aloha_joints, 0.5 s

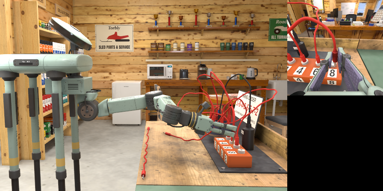R joints -1 99 93 87 -25 -88 88, 881 -372 158, 96 5 -27, 5 -100 0, 15. Torso joints 558. Base. Camera 563 -1467 432, -3 99 -12, 100 3 0
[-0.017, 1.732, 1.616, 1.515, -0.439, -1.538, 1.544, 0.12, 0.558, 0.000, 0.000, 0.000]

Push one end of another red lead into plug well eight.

[0.125, 1.694, 1.657, 1.228, -0.407, -1.577, 1.526, 0.00, 0.558, 0.000, 0.000, 0.000]
